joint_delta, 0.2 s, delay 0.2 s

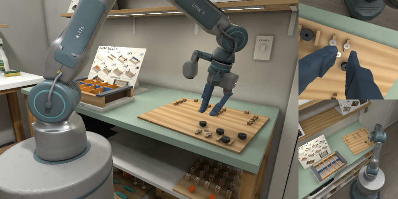R joints 64 22 103 11 65 -52, 277 -414 106, 7 23 -97, 29 93 24, 21. Torso joints 104. Base. Camera -437 -474 359, 89 34 -30, 35 -94 1

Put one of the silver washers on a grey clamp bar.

R510556518509422497500 B500500500
